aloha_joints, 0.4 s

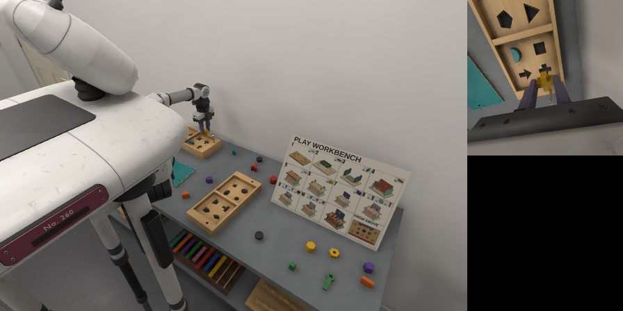R joints -62 100 103 69 76 82 -91, 795 304 928, 0 0 -100, 100 -5 0, 31. Torso joints 656. Base. Camera -54 -526 1651, 63 48 -61, 59 -81 -3
[-1.085, 1.749, 1.794, 1.200, 1.320, 1.436, -1.596, 0.28, 0.656, 0.000, 0.000, 0.000]

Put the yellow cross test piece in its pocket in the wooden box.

[-1.083, 1.724, 1.812, 1.207, 1.340, 1.405, -1.601, 0.21, 0.656, 0.000, 0.000, 0.000]
